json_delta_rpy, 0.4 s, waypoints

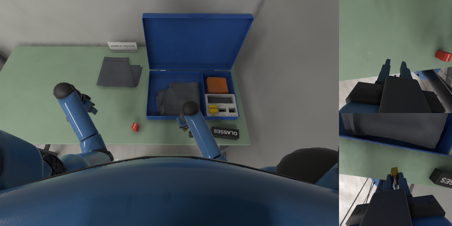R 373 -88 99, 0 0 -100, 34 -94 0, 19. L 441 424 161, 9 0 -100, -35 -94 -3, 30. Base. Head 0 66. Camera 90 0 912, 41 0 -91, 0 -100 0

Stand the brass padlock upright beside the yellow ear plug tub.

{"right": {"position": {"x": 23.1, "y": -42.6, "z": 24.7}, "rotation": {"roll": -0.3, "pitch": 0.0, "yaw": 11.3}, "grip": 0.00}, "left": {"position": {"x": 0.3, "y": -0.2, "z": 0.0}}, "base": {"forward": 0.1, "left": -0.1, "turn_left": 0.0}, "head": {"pan": 0.1, "tilt": -0.1}}
